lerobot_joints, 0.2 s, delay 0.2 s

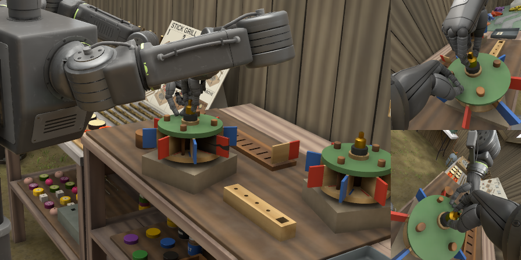R joints 109 39 -113 112 106 -38 -11, 461 -36 192, 0 0 -100, 26 97 0, 9, tips 13 25 104, 13 56 105, 6 37 55, -8 34 50, -17 33 46. L joints 97 42 -111 108 97 -29 27, 477 23 154, -27 -32 -91, -74 67 -1, 0, tips 17 -32 103, 14 -45 103, 6 -37 60, -8 -34 54, -18 -33 48. Torso joints 713. Base. Camera -557 -1137 705, 64 68 -36, 74 -68 3
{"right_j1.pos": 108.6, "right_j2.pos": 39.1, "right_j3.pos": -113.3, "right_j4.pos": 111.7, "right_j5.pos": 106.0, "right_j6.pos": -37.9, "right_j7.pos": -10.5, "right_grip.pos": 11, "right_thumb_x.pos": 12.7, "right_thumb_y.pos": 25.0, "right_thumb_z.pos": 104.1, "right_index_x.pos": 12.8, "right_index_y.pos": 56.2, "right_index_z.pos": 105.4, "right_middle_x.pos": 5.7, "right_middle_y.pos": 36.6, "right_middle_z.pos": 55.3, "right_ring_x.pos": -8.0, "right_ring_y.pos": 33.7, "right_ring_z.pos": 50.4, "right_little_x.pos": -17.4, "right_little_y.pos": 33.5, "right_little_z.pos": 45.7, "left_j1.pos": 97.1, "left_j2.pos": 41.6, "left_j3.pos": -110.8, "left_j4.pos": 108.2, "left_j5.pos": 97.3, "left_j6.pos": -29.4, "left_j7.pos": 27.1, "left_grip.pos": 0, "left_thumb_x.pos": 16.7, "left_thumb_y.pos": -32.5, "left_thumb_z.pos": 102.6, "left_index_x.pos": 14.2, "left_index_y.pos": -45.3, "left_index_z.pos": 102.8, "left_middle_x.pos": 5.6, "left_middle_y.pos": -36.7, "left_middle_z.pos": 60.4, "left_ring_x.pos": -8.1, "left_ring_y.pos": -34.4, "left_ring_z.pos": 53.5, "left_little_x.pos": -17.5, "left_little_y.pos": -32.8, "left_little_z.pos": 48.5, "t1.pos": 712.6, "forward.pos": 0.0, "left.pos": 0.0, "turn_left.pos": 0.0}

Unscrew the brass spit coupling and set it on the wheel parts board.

{"right_j1.pos": 108.9, "right_j2.pos": 39.2, "right_j3.pos": -112.8, "right_j4.pos": 111.5, "right_j5.pos": 106.7, "right_j6.pos": -38.6, "right_j7.pos": -10.9, "right_grip.pos": 0, "right_thumb_x.pos": 12.8, "right_thumb_y.pos": 30.6, "right_thumb_z.pos": 103.0, "right_index_x.pos": 13.3, "right_index_y.pos": 50.8, "right_index_z.pos": 104.4, "right_middle_x.pos": 5.7, "right_middle_y.pos": 36.6, "right_middle_z.pos": 54.9, "right_ring_x.pos": -8.0, "right_ring_y.pos": 33.8, "right_ring_z.pos": 48.8, "right_little_x.pos": -17.8, "right_little_y.pos": 33.4, "right_little_z.pos": 44.3, "left_j1.pos": 96.4, "left_j2.pos": 41.3, "left_j3.pos": -111.4, "left_j4.pos": 108.0, "left_j5.pos": 96.5, "left_j6.pos": -28.9, "left_j7.pos": 27.4, "left_grip.pos": 8, "left_thumb_x.pos": 12.9, "left_thumb_y.pos": -26.0, "left_thumb_z.pos": 104.6, "left_index_x.pos": 12.6, "left_index_y.pos": -53.1, "left_index_z.pos": 105.4, "left_middle_x.pos": 5.6, "left_middle_y.pos": -36.6, "left_middle_z.pos": 60.4, "left_ring_x.pos": -8.1, "left_ring_y.pos": -34.4, "left_ring_z.pos": 53.6, "left_little_x.pos": -17.2, "left_little_y.pos": -32.7, "left_little_z.pos": 48.5, "t1.pos": 712.2, "forward.pos": 0.0, "left.pos": 0.1, "turn_left.pos": 0.0}
